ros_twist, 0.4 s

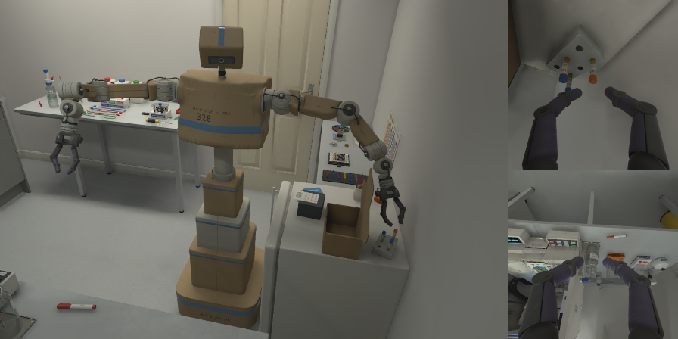R 534 -485 298, 50 0 -87, 0 100 -1, 29, tips 0 -23 146, 0 23 146. L 296 815 114, 51 32 -80, -54 84 0, 34, tips 0 26 146, 0 -25 146. Base. Camera 1540 442 991, -86 -16 -49, -20 98 4

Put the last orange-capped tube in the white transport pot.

right_twist: {linear: {x: -0.001, y: 0.000, z: 0.001}, angular: {x: 0.00, y: 0.00, z: 0.00}}
right_gripper: {position: 0.029}
right_thumb: {thumb_x: 0.000, thumb_y: 0.000, thumb_z: 0.000}
right_index: {index_x: 0.000, index_y: 0.000, index_z: 0.000}
left_twist: {linear: {x: 0.004, y: 0.000, z: 0.001}, angular: {x: -0.01, y: 0.00, z: -0.01}}
left_gripper: {position: 0.034}
left_thumb: {thumb_x: 0.000, thumb_y: 0.000, thumb_z: 0.000}
left_index: {index_x: 0.000, index_y: 0.000, index_z: 0.000}
cmd_vel: {linear: {x: 0.000, y: 0.000}, angular: {z: 0.000}}
